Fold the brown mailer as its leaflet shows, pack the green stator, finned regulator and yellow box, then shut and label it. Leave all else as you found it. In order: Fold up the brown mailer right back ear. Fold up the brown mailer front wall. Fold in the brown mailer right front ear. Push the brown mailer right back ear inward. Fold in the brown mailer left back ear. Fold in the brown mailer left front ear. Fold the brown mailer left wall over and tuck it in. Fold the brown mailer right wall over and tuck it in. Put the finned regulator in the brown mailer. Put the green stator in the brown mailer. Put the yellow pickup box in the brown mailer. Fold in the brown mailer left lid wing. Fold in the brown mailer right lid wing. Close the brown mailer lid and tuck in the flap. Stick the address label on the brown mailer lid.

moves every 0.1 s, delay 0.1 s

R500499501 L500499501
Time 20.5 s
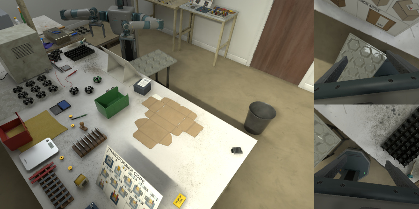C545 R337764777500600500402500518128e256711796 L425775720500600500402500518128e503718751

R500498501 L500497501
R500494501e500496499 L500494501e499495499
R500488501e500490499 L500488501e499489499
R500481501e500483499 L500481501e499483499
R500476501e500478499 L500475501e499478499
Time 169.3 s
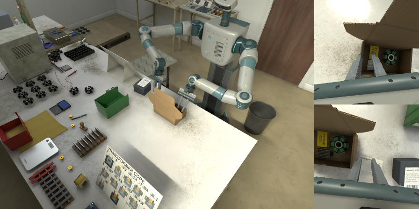C545 R499781555489599488426500568030e477693638 L542779507468593485412476540030e638721474

R517530478 L515495481518487501500e533497492
R508536490e507521482 L514494482518487501494
R502529499 L514494481518487502500
R500516501499500500470 L514494482518488502494
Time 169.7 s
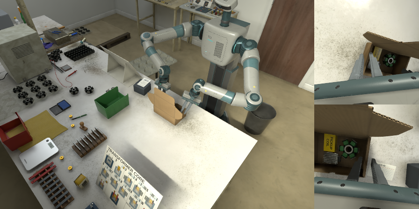C545 R505792548489599488427500568030e480700630 L547778500468595501407468520018e650720472

L514494481518488502500
L513494481518487501496
L512494481518487501500
R501500501 L510494482518487501494
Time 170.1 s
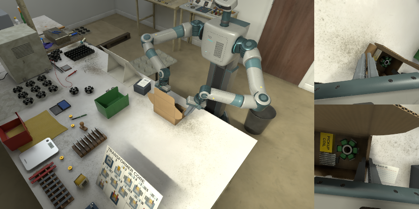C545 R505795548489599487427500568009e480701630 L551776494465592515407465500006e659720471

L507494483518487501500
L504494484518487501500
L501495485518487500500
L498494485517486499500
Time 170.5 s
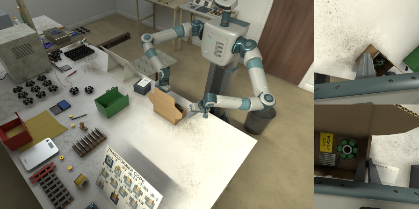C545 R505795548489599487427500568009e480701630 L554774486460586531409467474000e666721471

L494495486517486499500
L491495487517486499500
L490495487517486499500
L490495487517486499500
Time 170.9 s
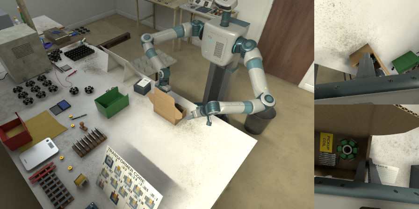C545 R505795548489599487427500568009e480701630 L552773482456580541414475455000e666723472

L490495487517486498500
L490495487517486498500
L490494487517485498500
L490495488515486499500
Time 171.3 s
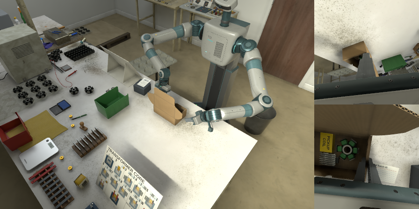C545 R505795548489599487427500568009e480701630 L548771476449570550425491435000e662726473

L493496492510490499500
L497498496505495500500
hold
hold
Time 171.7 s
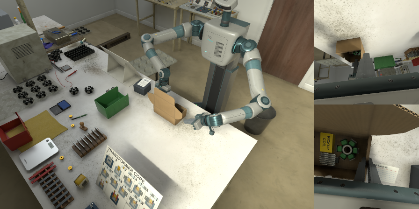C545 R505795548489599487427500568009e480701630 L546770473444564552432500426000e662727473

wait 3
L500499502
hold
hold
L500498502
Le495497499
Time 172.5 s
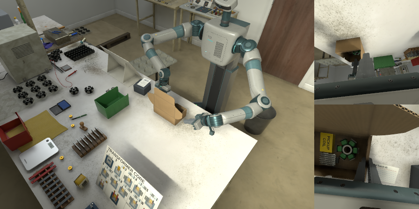C545 R505795548488598487427500568009e480701630 L546770473444564552432500426000e662727473

hold
L498501503
R501502501 L490512512
R501504501 L480524522
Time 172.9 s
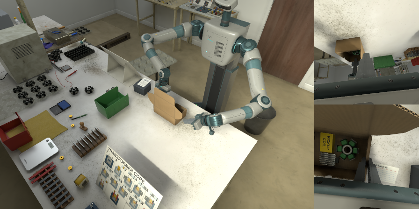C545 R505795548488598487427500568009e480701630 L545771474443564552432500426000e661727473

R500505501 L474531530
L475531532500500500510
L488521531
R500505501500500500500 L501510530500500500521
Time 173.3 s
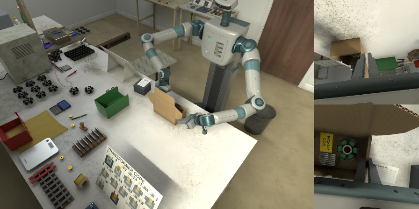C545 R505795548488598487427500568009e480701630 L537781483444564552432500427010e656732476

L503500530
L496496532500500500515
L486491531e491498499
L480485529500500500503
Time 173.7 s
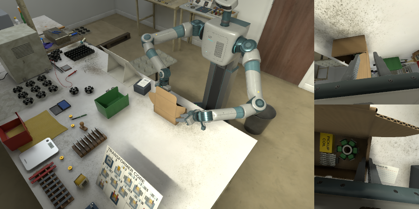C545 R505795548488598487426500567009e480701630 L536782495444565551432500426045e658734477

L478483526
L477483524501500500481
L475489519
L474493513500500500471
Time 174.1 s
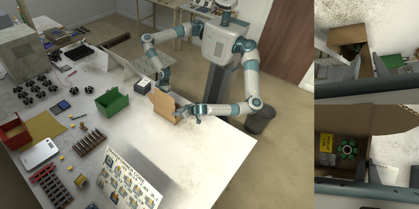C545 R505795548488598487426500568009e480701630 L530777502444565552432500426030e653733476

L480496507500500501500
L489498503500500501495
L496499501
L497499500500499500496
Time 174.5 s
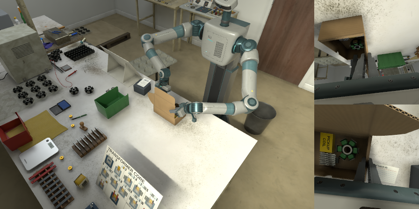C545 R505795548488598487427500568009e480701630 L524776504444565552432500427009e646733477

hold
hold
hold
R501502501
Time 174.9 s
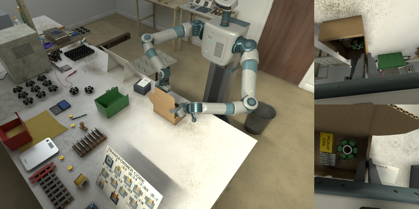C545 R505795548488598487427500568009e480701630 L524776504445565553431501427008e645733477

R501500501500500500515
hold
hold
hold
R500494502499500499500
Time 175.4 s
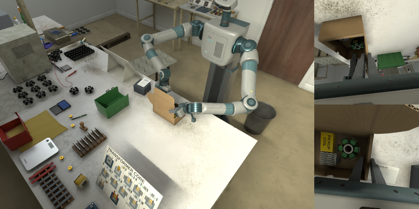C545 R505795548488598488427500568024e480701629 L523776504444565552432500427008e646733477

R499478502498500495500
R497462502497502491500
R493462504497506489500
R489474506498512488495
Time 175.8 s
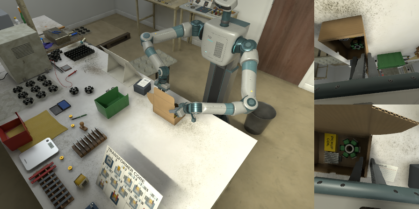C545 R504789548493599486427505569024e478698633 L523776504444564552432500427008e646733477

R486486507498515487500
R484492507498517487497
R483493508498518487500
R483493508498518487497
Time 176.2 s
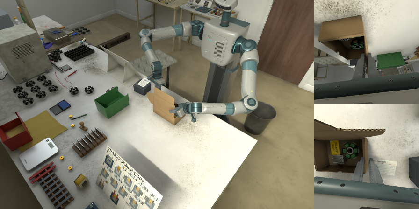C545 R499782550507598483444518581016e476697644 L523776504444564552432500427008e646733477

R483492507498518487500
R483493507498518487497
R483492507498518487500
R483492507498518487500
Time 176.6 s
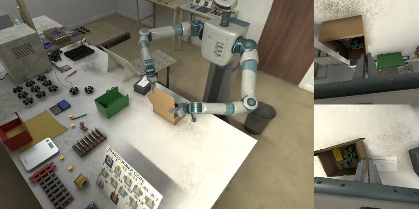C545 R493780552517596478464527589010e475699651 L523776504444564552432500427008e646733477

R483492507498518487500
R483492506498518487490
R483492505498518487500
R484492504499517487500e500502510
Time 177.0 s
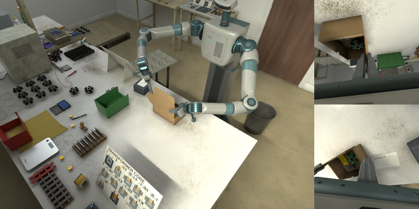C545 R487777555527592471490532594000e475701658 L523776504444564552432500427008e646733477

R484493502500517487500e501505507
R485493499500516486500e501506502
R486494496501516485500e501507496
R486494494501515484500
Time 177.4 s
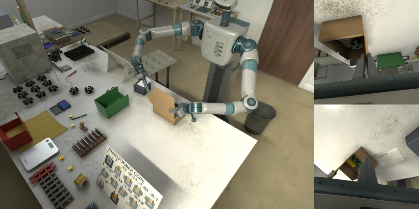C545 R480774555536586463518532593000e475703662 L523776504444564552432500427008e646733478

R487495492502515484500
R488495491503514484500
R488495489503514484500
R488495489503514484500
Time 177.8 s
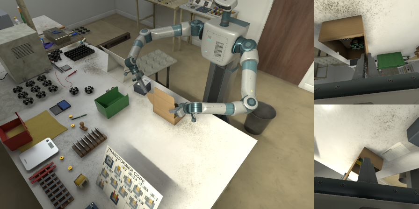C545 R475773552546579458541523588000e476705658 L523776504444564552432500427008e646733478

R488495489503514483500
R488494489503514483500
R488495489503514483500
R489495489503514485500
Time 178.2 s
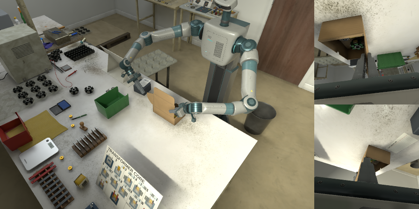C545 R470771548554570453559509580000e477709652 L523776504444565552432500427008e646733477

R492496493502510490500
hold
hold
R501499500
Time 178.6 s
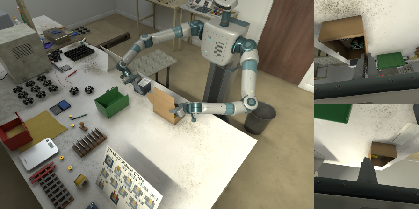C545 R467770545556564448568500574000e477710650 L523776504444565552432500427008e646733477

hold
R504500498
R515507487500499500500
R528514477500499500510
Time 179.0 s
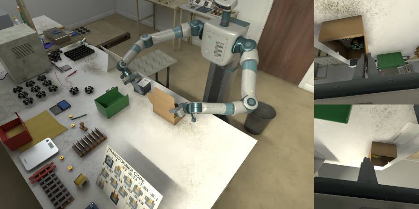C545 R468771545556564448568500574000e477710650 L523776504444565552432500427008e646733477

R534516480500499500507
R534512491500499500516
R533505500
R534501501499500500540
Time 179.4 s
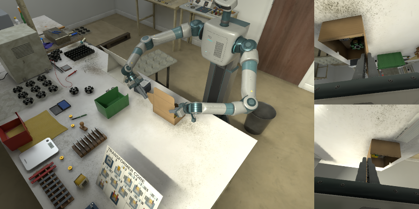C545 R480776539557565449567500574022e478714649 L523776504444565552432501427008e646733477

R536500495499500500524
R536500488e500500495
R534499480
R530498475500500500484
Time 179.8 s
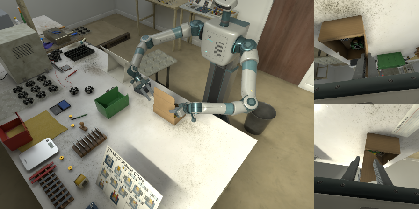C545 R492776536557564449567500575046e478714650 L523776504444565552432500427008e646733477

R524498473
R517498473
R510499481
hold
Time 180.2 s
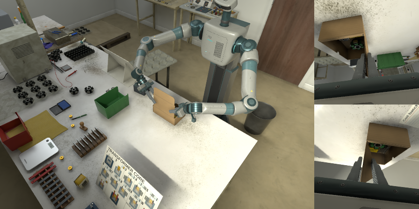C545 R498776527557564449566500575030e479714644 L523776504444565552432500427008e646733477

hold
R500499500500500500480
hold
R500499499
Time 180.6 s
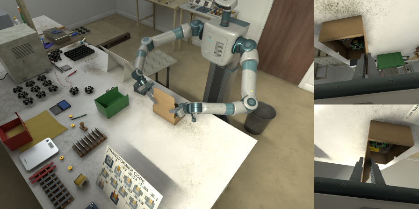C545 R499776526557564449566500575011e479714641 L523776504444565552432500427008e646733477

hold
hold
R501499500500501500497
hold
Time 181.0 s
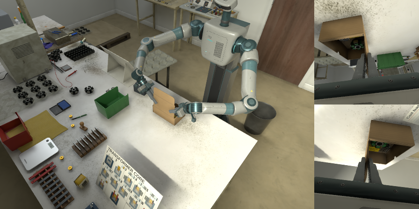C545 R499776525557564449566500575009e479714641 L523776504444565552432500427008e646733477

R501499500499500500496
R501499499499500500500
R500498499
R499498500500501500510
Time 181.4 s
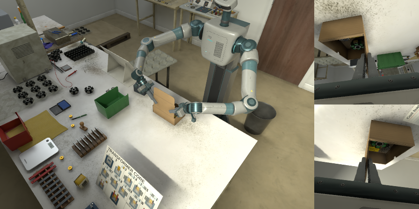C545 R499776525558564450566500575008e480714641 L523776504444565552432500427008e646733477

R497495503500501500512
R486484514
R475472525
R468462529499501500500
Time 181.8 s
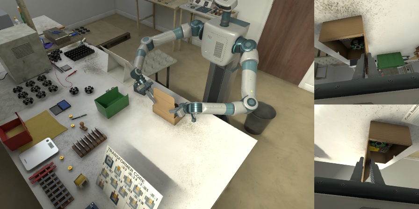C545 R495772529557564449566500575020e478712644 L523776504444564552432500426008e646733477

R470457525499501500495
R480452511500500500500e495474504
R491447496500500500493
R501446484
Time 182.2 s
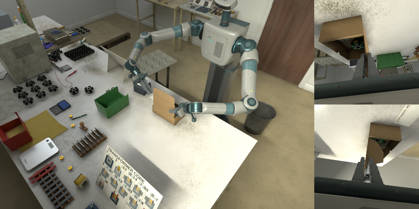C545 R486755534557564448567500574006e476703649 L523776504444565551433500426008e646733477

R510451478500500500494
R522465471
R534480466
R543492462
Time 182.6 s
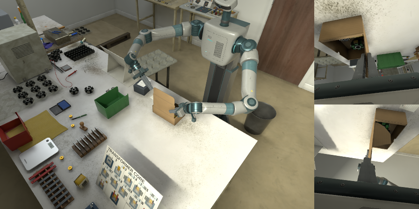C545 R492742524557564449567500574000e476697642 L523776504444565552432500426008e646733477

R546497464500500500514e507496466
R539502481
R529507502500500500537
R518515514
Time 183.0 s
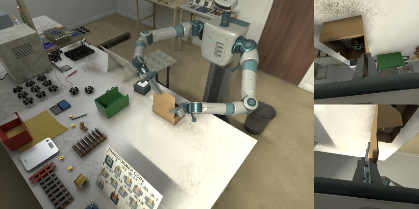C545 R505743516557565449567500574036e478695636 L523776504444565552431500427008e646733477

R514523515500500500516
R510531512
R508533508500499500507
R505533505
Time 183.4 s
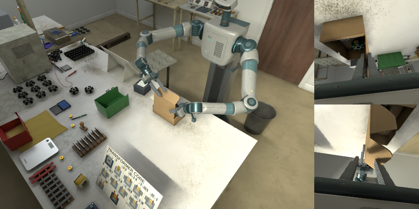C545 R509751520557564449567500574058e477700639 L523776504444565552431499427009e646733477

R504528504
R501520503
hold
hold
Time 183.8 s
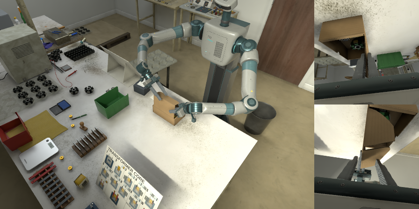C545 R510758520558564449566500575059e478704639 L523776504444564552432500427008e646733477

hold
L501499501500500500500
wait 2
R500499503 L505493496500499500510
R501498504 L511486489500498500511
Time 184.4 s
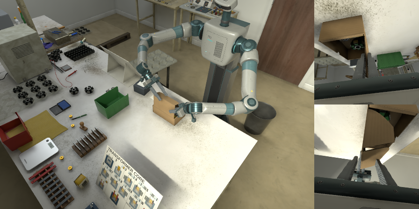C545 R510758520558564449566500575059e478704639 L523776504444565552432500427010e646733477

R501497504 L520478481
L527475477
L527475475
L520478477501500500481
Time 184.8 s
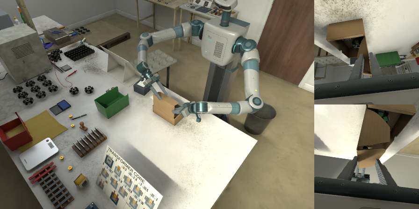C545 R511757521557564449566500575059e478704640 L531768496443565550434499425019e654729474

L498490485
L478501492
L475505499
L485504500
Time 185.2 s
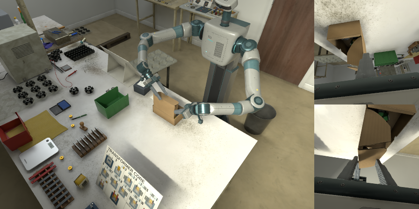C545 R511757521557564449566500575059e478704640 L527767492443564552433500426000e649728475

R500500501 L497501501499500500500
L501499500
hold
hold
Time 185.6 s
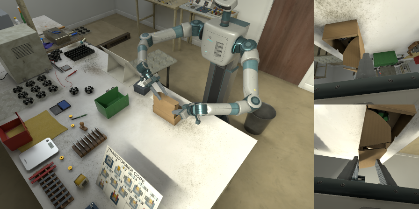C545 R511757521557564449566500575059e478704640 L526767492443564551433500426000e648728475

L500499501
R503502503500501500496 L495502506
R511507511 L483508519e482502504
R518513518 L473513535e474507508
R520520521 L470512549
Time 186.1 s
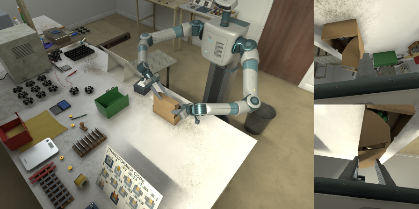C545 R512758522557564449567500574055e477704642 L524768493443564551433500426000e646728475

R518524520500500500504 L477510553
R515527517 L491508548
R511527512500499500513 L504509537
R507529506e503514499 L510510525
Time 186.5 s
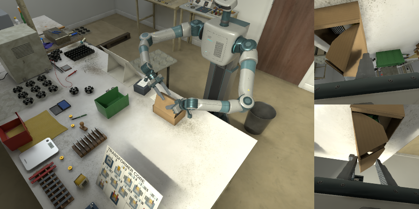C545 R518767529557564448567500574072e477709648 L516773512443565551433500426000e640733479

R503525501500500501520 L511510516
R500521498 L509511513
R498516498 L507509510
R498509499
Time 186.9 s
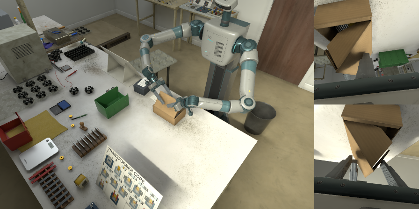C545 R519776530557564449567500575094e478712647 L519776517442564550434499425000e643735479

hold
hold
hold
R497500498499500500500 L502504504
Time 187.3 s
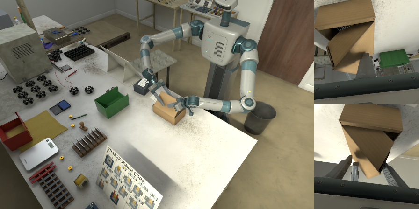C545 R519778530558564449566499575095e478713647 L519776518442564550434499425000e643735479

R496503498499500500503 L502504505
R496506497 L503506506500500499500
R496508496499501501510 L504507506
R496510495 L504508506
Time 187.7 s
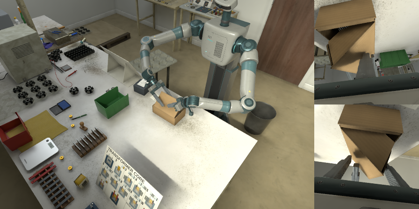C545 R518780530558564450566499575106e479715646 L520777518442564550434499425000e644735479

R496511495499501501511 L504509505
R496510495 L504509505
R498508497499501500509 L504510505
R498505498 L503510505
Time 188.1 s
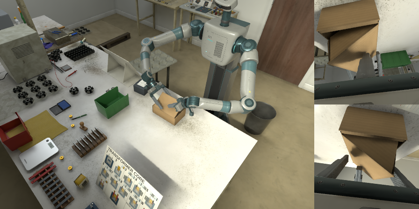C545 R518784528558564449566500575128e480718645 L521779520442564550434499425000e645737479

R500502500 L503509504
R500500501500500500500 L502507503
hold
hold
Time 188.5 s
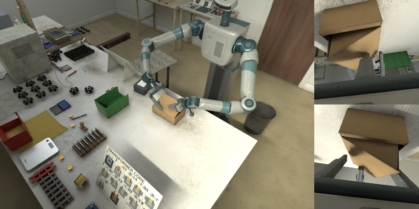C545 R518785528558564449566500575128e480719645 L521781520442564550434499425000e645737480

R500498500
hold
R500495502 L501504501
R497481510 L501506502
R492465520500501500492 L502509502
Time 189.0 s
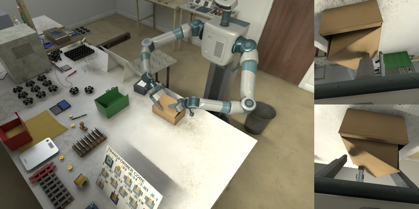C545 R518785529558564449566500575128e480718646 L521781520442564551434500425000e645738480

R480459526501501502500 L503512503
R471465528503500503470 L502512502500500500500
R462478526505499505500e494476515 L502513502
R457488525506499506460e495478508 L502513501
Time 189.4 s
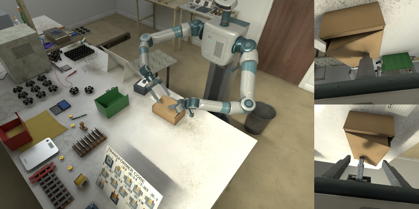C545 R512774536556566449567501574095e477710653 L522784521443564551434500425000e645739481

R454495524507499508460 L502511500
R456497523507500508478 L501509499
R470498516506500506500
R486499508 L502505499
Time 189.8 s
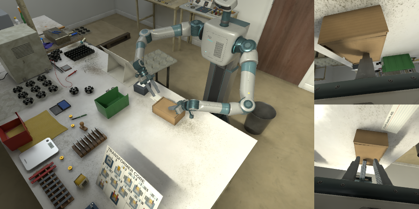C545 R494770546549575456566500575044e475702658 L522788521442564551434500425000e646741482

hold
L502505499
hold
hold
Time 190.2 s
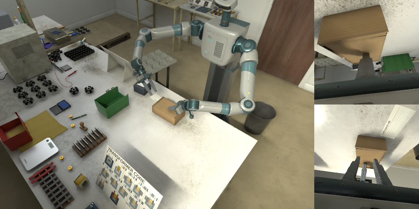C545 R492771547548577458566500575044e475702657 L522788521442563551434500425000e646741482

L501491499499499499500e498491496
L503479497499498498500
L513473487497498497500
L527478476496498495500
